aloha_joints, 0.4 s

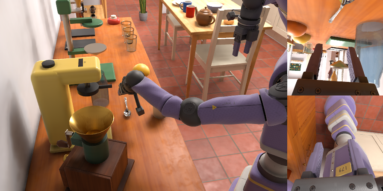R joints 138 45 -96 125 -51 93 -71, 242 -101 259, 0 0 -100, -50 -87 0, 41. L joints 69 22 -42 47 67 -58 151, 578 136 87, 56 -41 -72, 59 81 0, 40. Torso joints 382. Camera 55 779 665, 46 -67 -59, -82 -57 0
[1.207, 0.384, -0.741, 0.821, 1.173, -1.019, 2.640, 0.59, 2.412, 0.788, -1.684, 2.185, -0.884, 1.620, -1.237, 0.60, 0.382]

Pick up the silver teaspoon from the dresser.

[1.147, 0.323, -0.710, 0.657, 1.205, -0.907, 2.464, 0.34, 2.412, 0.788, -1.684, 2.185, -0.884, 1.620, -1.237, 0.60, 0.382]
